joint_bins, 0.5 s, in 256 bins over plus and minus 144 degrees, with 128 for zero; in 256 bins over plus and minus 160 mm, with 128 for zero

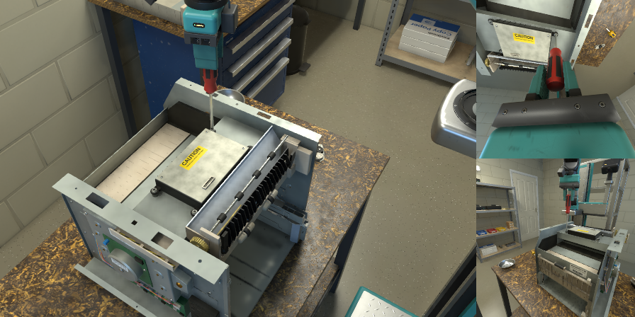R joints -29 32 82 0 65 7, 682 146 496, 0 0 -100, 37 -93 0, 27. Torso joints 904. Camera 278 664 941, 38 -57 -73, -83 -55 0

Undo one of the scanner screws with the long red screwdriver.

128 128 128 128 128 74 46 128
